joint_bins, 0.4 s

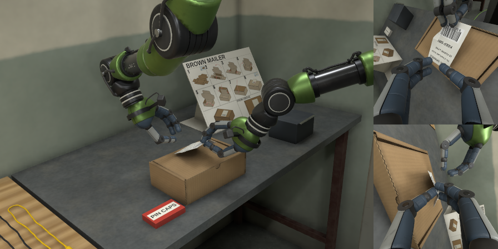R joints -46 -15 87 -3 -41 37, 421 48 130, 87 34 -37, 44 -13 89, 0, tips 0 -5 145, 12 6 146, -12 10 145. L joints -2 25 48 7 -103 -68, 516 98 139, -17 -68 -71, -57 66 -50, 12, tips 0 15 145, 12 -15 147, -12 -14 146. Torso joints 827. Base. Camera -328 653 575, 75 -54 -38, -60 -80 -5

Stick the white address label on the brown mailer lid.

131 133 119 145 119 119 1 128 128 128 128 128 128 128 128 128 114 123 123 131 154 139 26 128 128 128 128 128 128 128 128 128 128 128 128 128
